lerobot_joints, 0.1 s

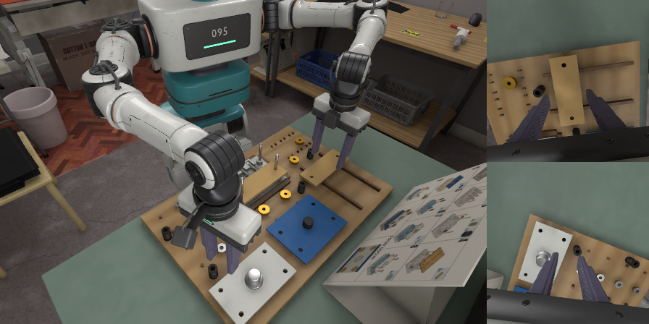R joints 95 20 -90 38 -89 95 -98, 638 -258 103, 0 0 -100, -91 -42 0, 38. L joints 101 31 -101 89 -80 85 -20, 501 140 76, 0 0 -100, 98 21 0, 72. Torso joints 332. Base. Camera 890 -369 619, -62 38 -69, 51 86 1
{"right_j1.pos": 95.3, "right_j2.pos": 20.1, "right_j3.pos": -89.7, "right_j4.pos": 37.6, "right_j5.pos": -88.6, "right_j6.pos": 95.1, "right_j7.pos": -97.5, "right_grip.pos": 30, "left_j1.pos": 101.1, "left_j2.pos": 30.5, "left_j3.pos": -100.7, "left_j4.pos": 89.1, "left_j5.pos": -80.4, "left_j6.pos": 85.1, "left_j7.pos": -20.4, "left_grip.pos": 56, "t1.pos": 331.7, "forward.pos": 0.0, "left.pos": 0.0, "turn_left.pos": 0.0}

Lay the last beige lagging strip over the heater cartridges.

{"right_j1.pos": 95.3, "right_j2.pos": 20.1, "right_j3.pos": -89.7, "right_j4.pos": 37.5, "right_j5.pos": -88.6, "right_j6.pos": 95.1, "right_j7.pos": -97.6, "right_grip.pos": 30, "left_j1.pos": 100.8, "left_j2.pos": 30.5, "left_j3.pos": -100.9, "left_j4.pos": 89.2, "left_j5.pos": -80.7, "left_j6.pos": 84.7, "left_j7.pos": -20.3, "left_grip.pos": 56, "t1.pos": 331.6, "forward.pos": 0.0, "left.pos": 0.0, "turn_left.pos": 0.0}
